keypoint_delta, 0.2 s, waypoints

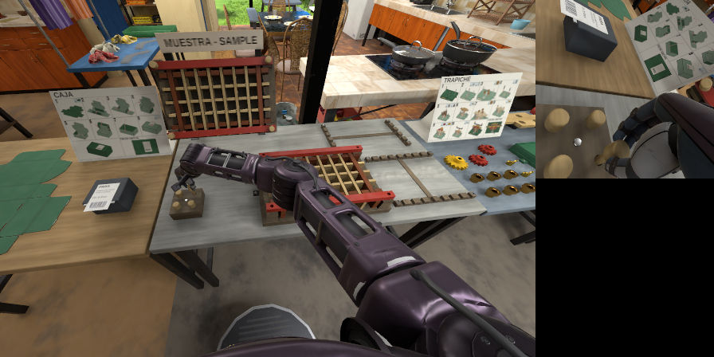R -267 510 396, 0 100 0, -80 0 60, 15, tips 13 25 105, 20 53 105, 5 53 105, -8 34 52, -17 33 47. Base. Camera 601, 0 76 64, 100 0 0

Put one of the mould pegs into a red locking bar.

R504458500486499509510499491t501508498i499497499m500496498r500500498l500500499 B500500500
